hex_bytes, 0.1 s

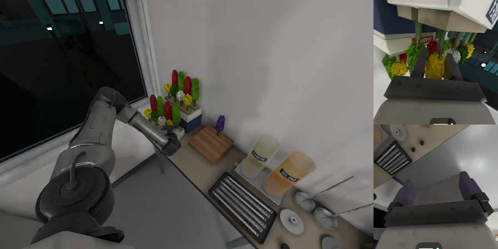R 439 296 -107, 0 100 0, 41 0 -91, 94. L -99 571 556, -14 19 97, -99 0 -15, 37. Base. Head 66 45. Camera 696, 0 71 71, 100 0 0

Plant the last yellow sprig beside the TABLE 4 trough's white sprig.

80080080080080080000080C7FF804800800800B49800800800800800
